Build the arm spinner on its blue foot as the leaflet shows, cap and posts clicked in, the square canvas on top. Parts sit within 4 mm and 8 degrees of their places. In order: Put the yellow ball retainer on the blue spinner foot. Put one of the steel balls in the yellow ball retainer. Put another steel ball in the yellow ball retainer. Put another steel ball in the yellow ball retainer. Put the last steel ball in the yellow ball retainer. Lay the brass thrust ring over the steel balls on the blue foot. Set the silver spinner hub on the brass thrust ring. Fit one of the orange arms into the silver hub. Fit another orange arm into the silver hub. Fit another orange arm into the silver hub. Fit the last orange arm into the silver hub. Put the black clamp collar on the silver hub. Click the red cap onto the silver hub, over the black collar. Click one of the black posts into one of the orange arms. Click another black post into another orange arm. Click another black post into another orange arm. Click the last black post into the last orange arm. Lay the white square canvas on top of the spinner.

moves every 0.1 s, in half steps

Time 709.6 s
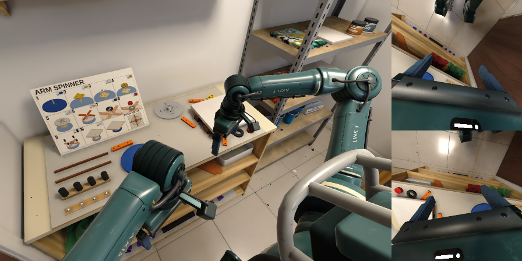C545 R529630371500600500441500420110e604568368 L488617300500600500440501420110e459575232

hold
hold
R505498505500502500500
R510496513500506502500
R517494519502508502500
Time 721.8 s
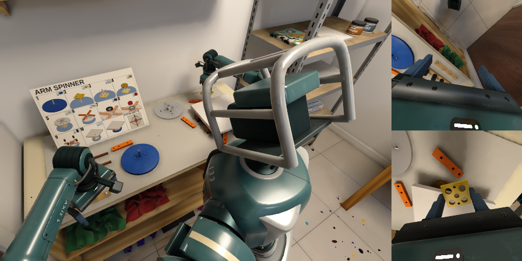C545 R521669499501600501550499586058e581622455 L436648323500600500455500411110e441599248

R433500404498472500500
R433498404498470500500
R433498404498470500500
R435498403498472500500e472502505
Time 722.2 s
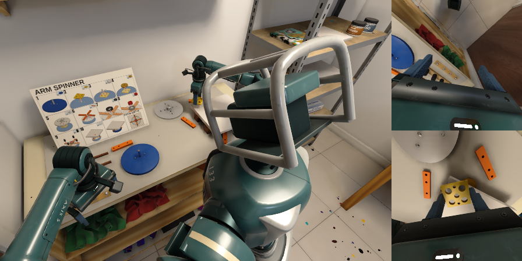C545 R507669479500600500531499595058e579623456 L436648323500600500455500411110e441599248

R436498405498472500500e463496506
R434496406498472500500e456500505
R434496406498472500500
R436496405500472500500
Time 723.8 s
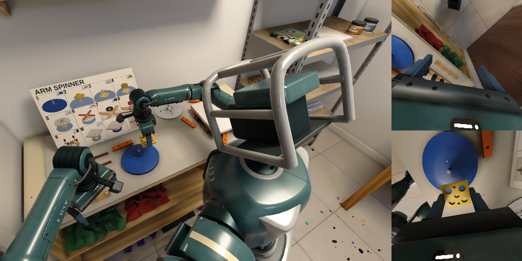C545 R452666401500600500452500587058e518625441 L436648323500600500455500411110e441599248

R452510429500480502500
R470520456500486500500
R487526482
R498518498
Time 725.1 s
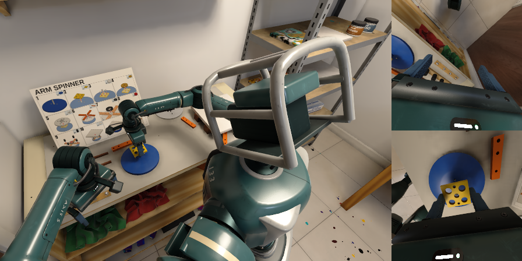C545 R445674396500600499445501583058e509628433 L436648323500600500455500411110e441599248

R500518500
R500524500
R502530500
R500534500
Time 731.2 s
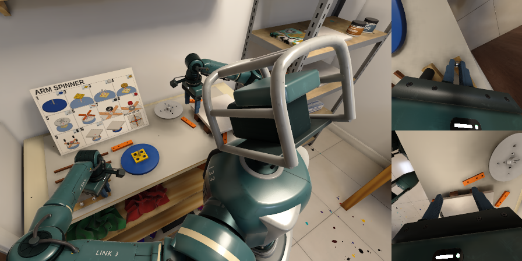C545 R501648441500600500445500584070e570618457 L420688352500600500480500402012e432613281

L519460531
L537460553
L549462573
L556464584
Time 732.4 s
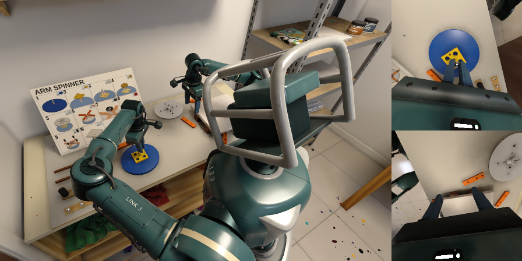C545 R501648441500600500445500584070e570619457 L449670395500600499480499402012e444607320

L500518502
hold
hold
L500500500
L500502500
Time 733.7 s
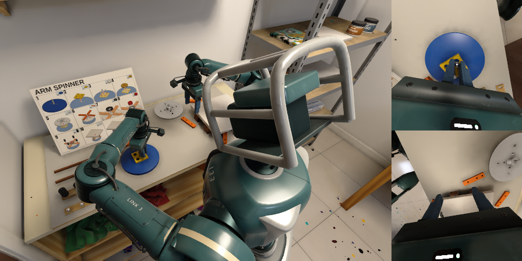C545 R501648441500600500445500584070e570619457 L450680395500600500480500402012e444612321

L500516500
L500514500
hold
L500502500
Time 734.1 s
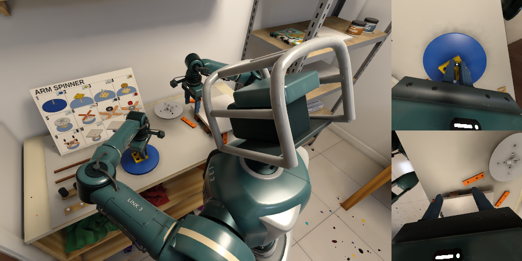C545 R501648441500600500445500584070e570619457 L450683395500600500480500402012e444613321

hold
hold
L500500500500500500510
hold
hold
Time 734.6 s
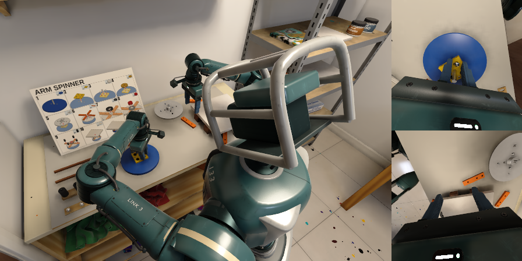C545 R501648441500600500445500584070e570619457 L450683395500600500480500402022e444613321

hold
L500492500
L500480500
L495462495500500500508
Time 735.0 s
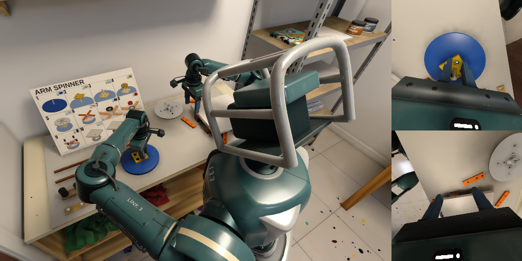C545 R501648441500600500445500584070e570619457 L450680395500600500480500402023e444612321

L487448484
L470450464
L452468441
L439486425
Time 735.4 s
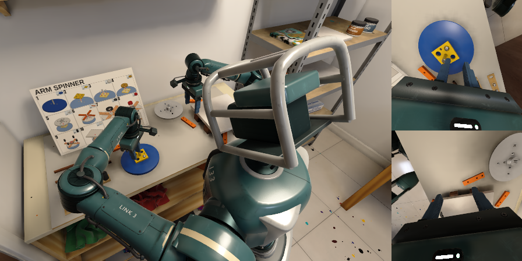C545 R501648441500600500445500584070e570619457 L442672386500600501480500402030e440607313

L436496419
L436500421e475494425
L436502421e482490426
L434500422e486494425
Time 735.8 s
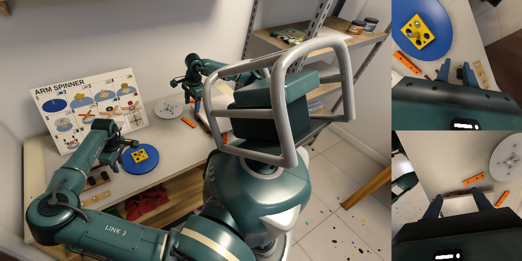C545 R501648441500600500445500584070e570619457 L429671369500600501480500402030e434606296

L434500422498498498500
L436500421
L436502421
L444512430
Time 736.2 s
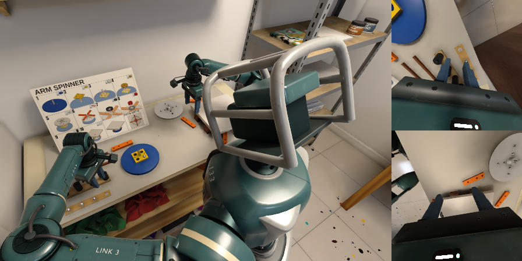C545 R501648441500600500445500584070e570619457 L415672353500600500481500402030e432607282

L454528445
L472536464
L485532482
L495522495
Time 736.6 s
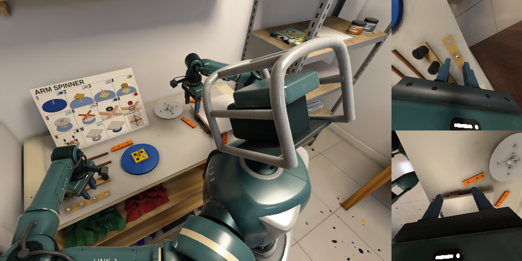C545 R501648441500600500445500584070e570619457 L410678346500600500481500402030e432610276

hold
L500502500
hold
hold
L500514502
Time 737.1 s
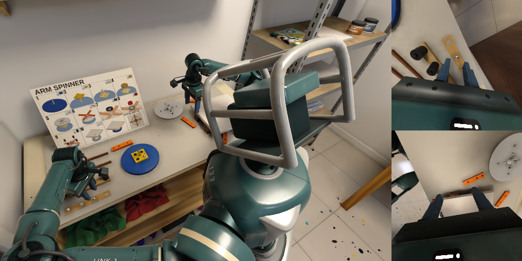C545 R501648441500600500445500584070e570619457 L410679346500600500481500402030e432611276

L502528502
L502536500
L500536500
L500530500
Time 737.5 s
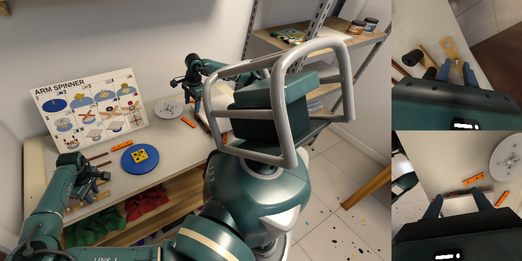C545 R501648441500600500445500584070e570619457 L410686347500600499481499402030e432614276

L500524500
L500512500
hold
hold
L500500500500500500477
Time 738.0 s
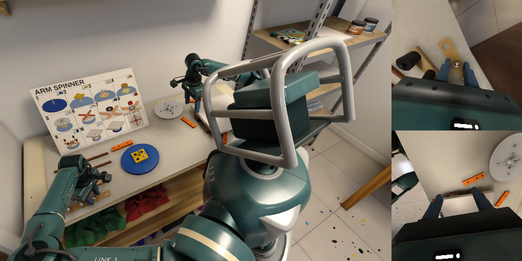C545 R501648441500600500445500584070e570619457 L410688347500600500481500402030e431615277

hold
hold
hold
hold
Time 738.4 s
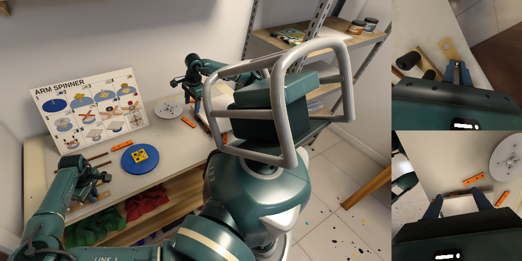C545 R501648441500600500445500584070e570619457 L410689347500600500481500402012e431615277

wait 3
L500486500
L500470500
L502448502
L506434509e504462499
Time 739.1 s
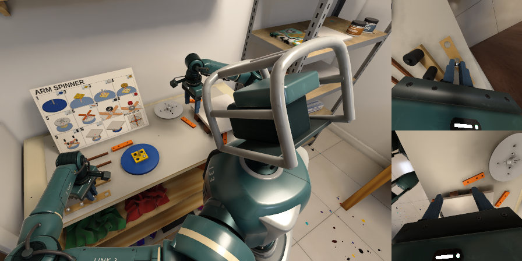C545 R501648441500600500445500584070e570619457 L410683347500600500481500402012e432613276

L518434534
L532446560500500500500
L543470578
L547488586
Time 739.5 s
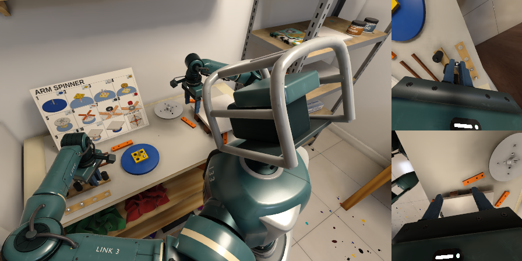C545 R501648441500600500445500584070e570619457 L415672355500600500481500402012e432607284

L552500591
L552500591
L552500591
L550502591
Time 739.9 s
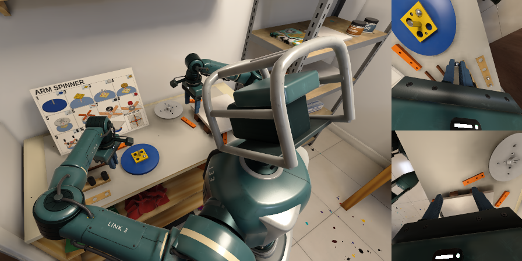C545 R501648441500600500445500584070e570619457 L427671376500600499481499402012e436608302

L550502591
L549506585
L540518570
L529532552
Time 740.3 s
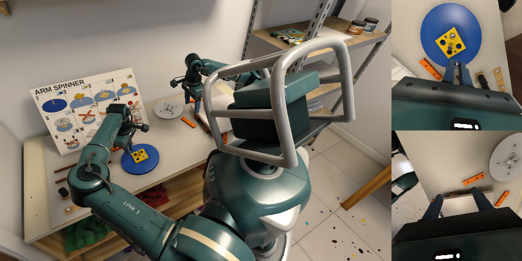C545 R501648441500600500445500584070e570619457 L437673393500600499481499402012e443610319

L515536528
L506530509e506510511
L500516500
L500504500
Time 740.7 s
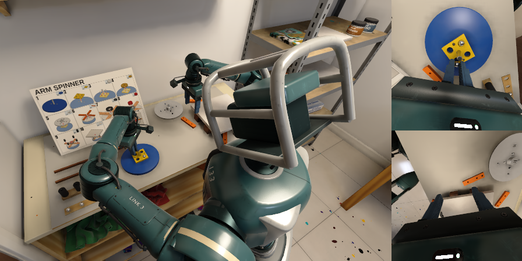C545 R501648441500600500445500584070e570619457 L439679397500600500481500402012e445613323

R500500500
hold
L500502500
L500508500
L502514500
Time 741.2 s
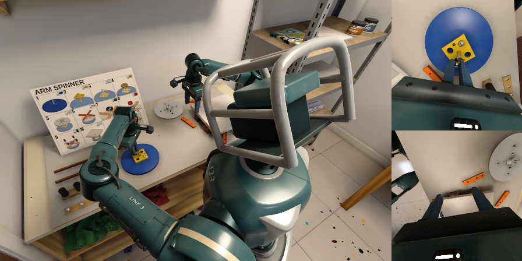C545 R501648441500600500445500584070e570619457 L439679397500600500481500402012e445613323

L502516500
L500514500
L500510498
hold
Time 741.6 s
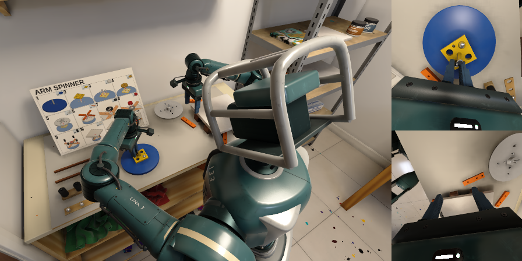C545 R501648441500600500445500584070e570619457 L439683397500600500481500402012e445615323

hold
hold
L500500500500500500510
hold
